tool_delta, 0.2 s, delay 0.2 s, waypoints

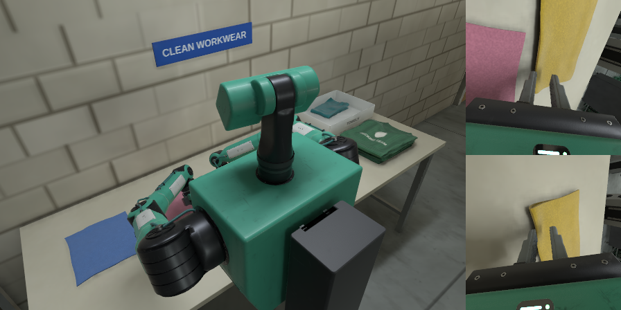R -36 980 1018, 34 79 -51, 43 -61 -66, 22. L -188 980 915, 36 78 -51, 43 -62 -66, 22. Base. Camera 1025, -3 58 81, 100 5 0

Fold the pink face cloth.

R499503487500500500524 L500503487500500500523 B500500500
